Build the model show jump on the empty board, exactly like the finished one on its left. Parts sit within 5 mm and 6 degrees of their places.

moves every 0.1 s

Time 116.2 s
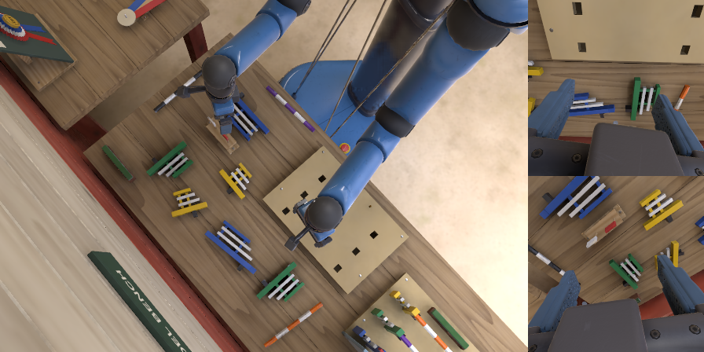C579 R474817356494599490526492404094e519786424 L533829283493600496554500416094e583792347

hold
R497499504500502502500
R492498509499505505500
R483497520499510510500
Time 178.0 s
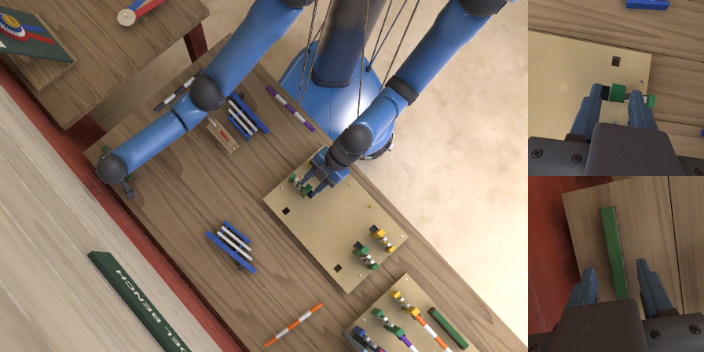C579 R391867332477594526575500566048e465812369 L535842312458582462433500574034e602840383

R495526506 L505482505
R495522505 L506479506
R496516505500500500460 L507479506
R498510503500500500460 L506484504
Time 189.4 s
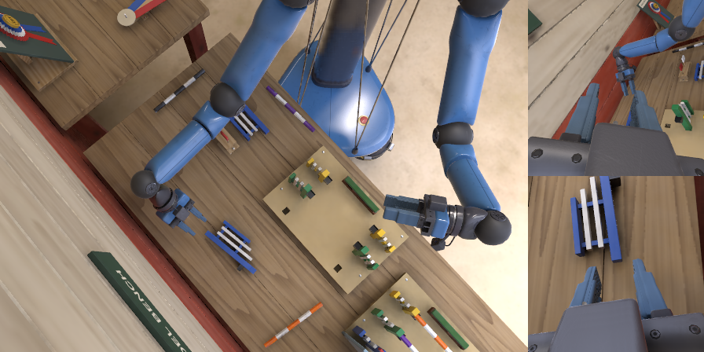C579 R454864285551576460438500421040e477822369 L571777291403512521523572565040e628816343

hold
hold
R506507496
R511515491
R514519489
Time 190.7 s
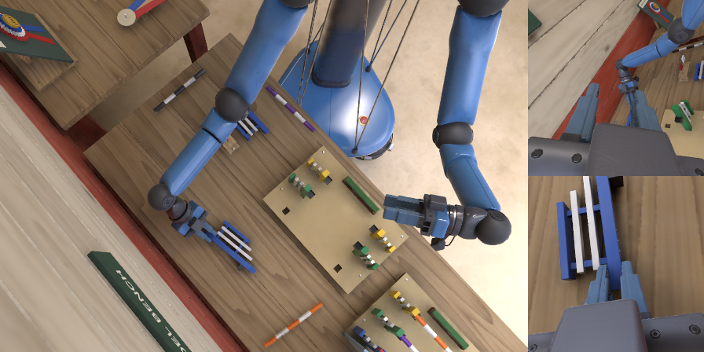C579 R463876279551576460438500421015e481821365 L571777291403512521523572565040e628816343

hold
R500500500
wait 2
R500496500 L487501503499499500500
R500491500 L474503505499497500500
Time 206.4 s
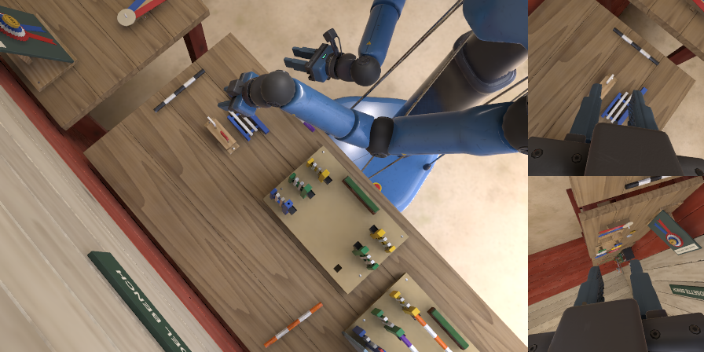C579 R520821400422549538447478418034e593808451 L477800361445582518532500595034e575795336

hold
hold
hold
R503506494498500499500 L503502491501499502500
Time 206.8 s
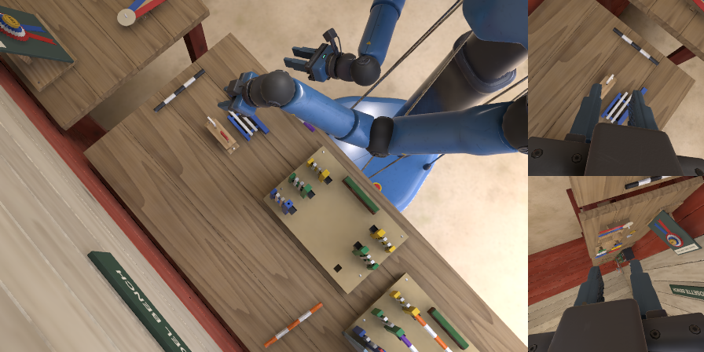C579 R520821400422550538446478419034e593808451 L477800361445581518532500595034e575795336

R505515489496501496500 L505505481501497504500
R509527479493503493500 L509510466502495506500
R512538470491505491500 L513514452502493507500
R514545465492506490500 L516516443502491507500
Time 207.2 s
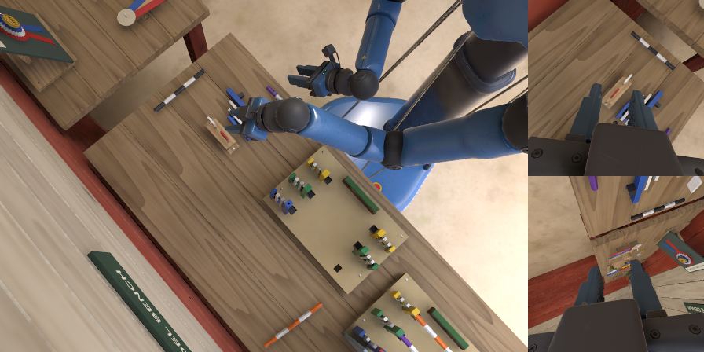C579 R524835390430562536440475424034e590810445 L482805344436575515524500597034e585802329

R515548465496506489500 L517517439502490507500
R513549468502504490500 L518518439502490506500
R510548473507502491500 L518518440501489505500
R505542484511502493500 L518518440501488504500
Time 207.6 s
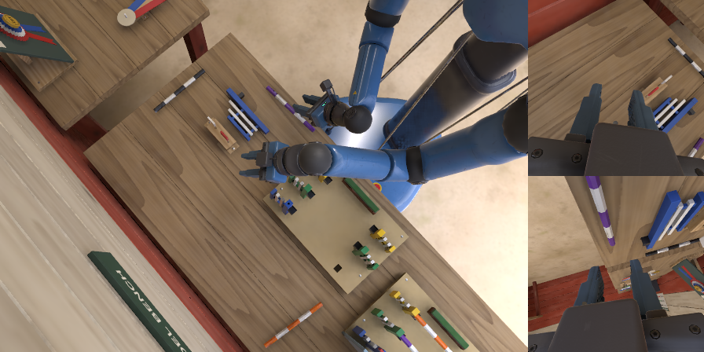C579 R529856377441568544433488427034e584814430 L491813317428569506508499600034e601809321

R499534493512502495500 L518518440501487504500
R495523500509502497500 L518518440500487503500
R495513505505502498500 L518518440500487502500
R498506504 L518518439501487502500
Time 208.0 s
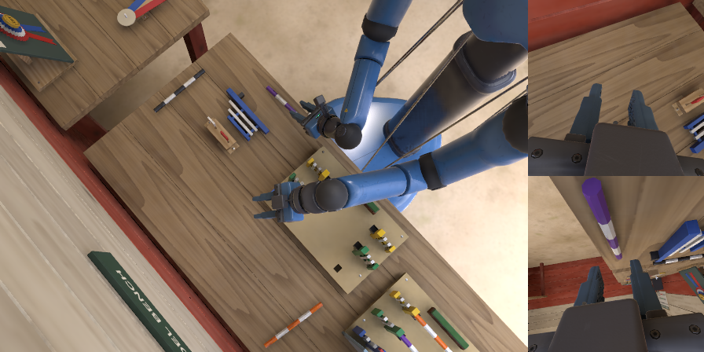C579 R528865377445564554430500429034e582814421 L499821291425566493488498599034e612812318

L519518440501486502500
R500499500 L519519439500486501500
L519519439500486500500
L519519439501486499500
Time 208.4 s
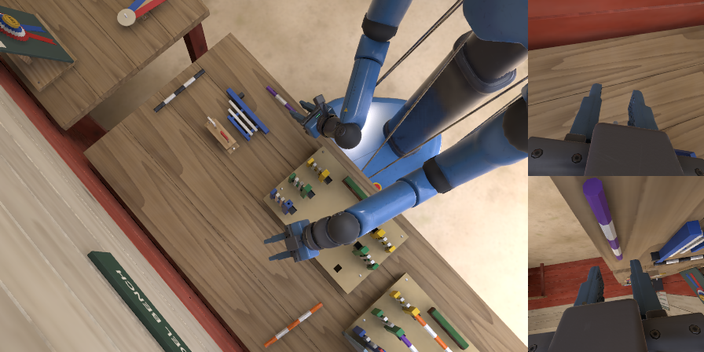C579 R528865377445564554430500429034e582814421 L508830264427565478468496595034e617813316

L520519439502486499500
L520519439502487498500
L520519440502487497500
L520519441503488496500
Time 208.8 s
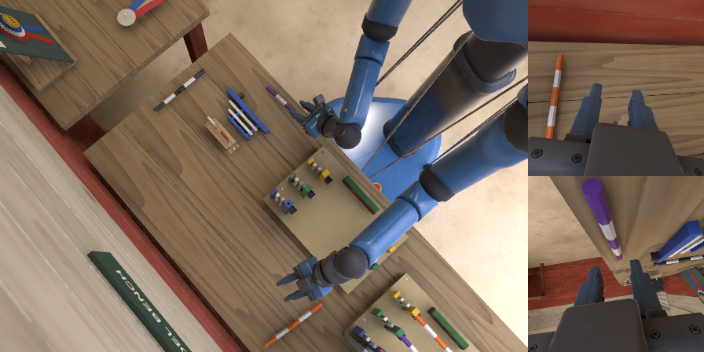C579 R528865377445564554430500429034e582814421 L517838237435568467450494587034e615812310

L519519441504488495500
L518517447504489495500
L515515456504492495500
L510510469503494496500
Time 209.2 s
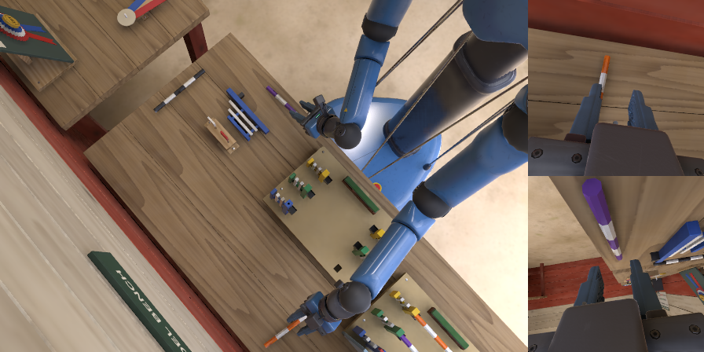C579 R528865377445564554430500429034e582814421 L525846216444575464438492578034e609808299

R500500501 L506505481502496498500
L503502492
hold
hold
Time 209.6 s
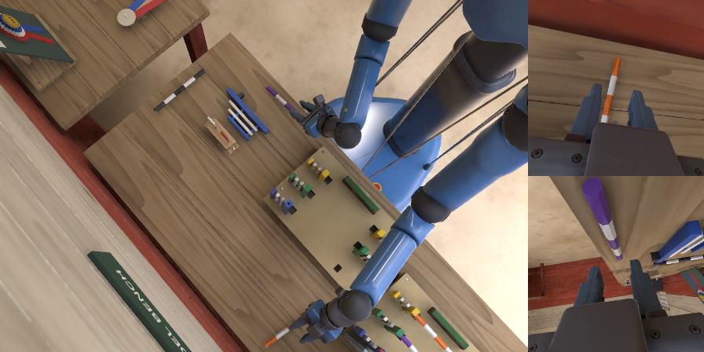C579 R528865377445564554430500429034e582814421 L526847212446576463436492577034e608807296

hold
hold
R495506505
R489513510
R486517513
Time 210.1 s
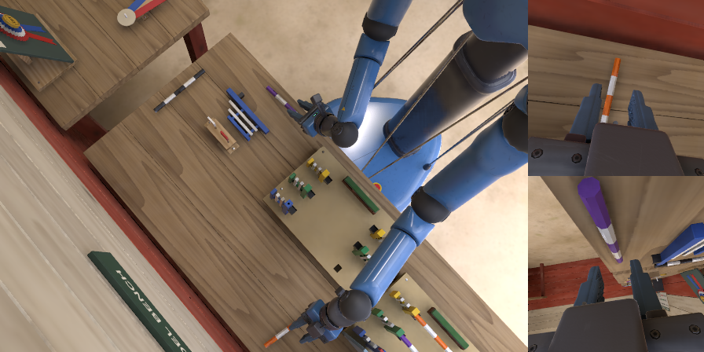C579 R525868379445564554430500429034e582814422 L526847212446576463436492577034e608807296

R486517514
R488515513
R490512510500500500466
R494507506
